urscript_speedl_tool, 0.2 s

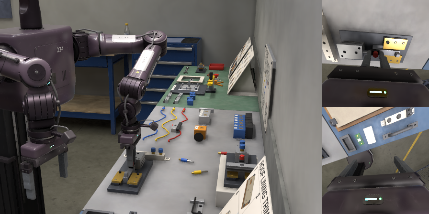R -289 483 864, 0 100 0, -43 0 -90, 110. L -112 628 1280, 0 100 0, -21 0 -98, 24. Base. Camera 694, 0 31 95, 100 1 0

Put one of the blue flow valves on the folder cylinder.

speedl(in_tool([0.000, 0.000, 0.000, 0.00, 0.00, 0.00]), a=5) # right
rq_move(0) # right
speedl(in_tool([0.010, -0.016, -0.062, 0.01, 0.00, 0.00]), a=5) # left
rq_move(182) # left
set_base([0.000, 0.000, 0.00])
